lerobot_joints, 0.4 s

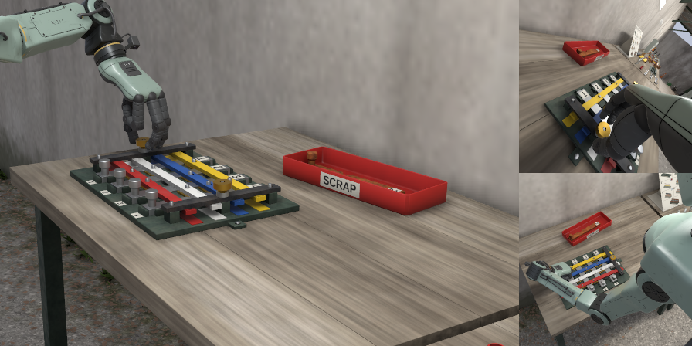R joints -22 17 76 -37 -100 98, 583 72 56, 0 0 -100, 18 -98 0, 42, tips 20 26 149, 31 87 150, 8 86 150, -13 48 77. Torso joints 826. Base. Camera -262 -1365 501, 59 75 -30, 78 -62 1
{"j1.pos": -22.5, "j2.pos": 17.3, "j3.pos": 76.2, "j4.pos": -37.0, "j5.pos": -100.1, "j6.pos": 97.7, "grip.pos": 36, "thumb_x.pos": 19.9, "thumb_y.pos": 25.6, "thumb_z.pos": 149.0, "index_x.pos": 31.0, "index_y.pos": 86.5, "index_z.pos": 150.2, "middle_x.pos": 7.9, "middle_y.pos": 86.0, "middle_z.pos": 149.6, "ring_x.pos": -13.3, "ring_y.pos": 47.8, "ring_z.pos": 77.4, "t1.pos": 826.1, "forward.pos": 0.0, "left.pos": 0.0, "turn_left.pos": 0.0}

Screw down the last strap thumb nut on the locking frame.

{"j1.pos": -22.5, "j2.pos": 17.1, "j3.pos": 78.8, "j4.pos": -37.3, "j5.pos": -101.8, "j6.pos": 96.1, "grip.pos": 36, "thumb_x.pos": 19.7, "thumb_y.pos": 26.0, "thumb_z.pos": 149.1, "index_x.pos": 31.0, "index_y.pos": 86.4, "index_z.pos": 150.3, "middle_x.pos": 7.9, "middle_y.pos": 87.5, "middle_z.pos": 149.6, "ring_x.pos": -13.3, "ring_y.pos": 48.7, "ring_z.pos": 79.7, "t1.pos": 826.1, "forward.pos": 0.0, "left.pos": 0.0, "turn_left.pos": 0.0}
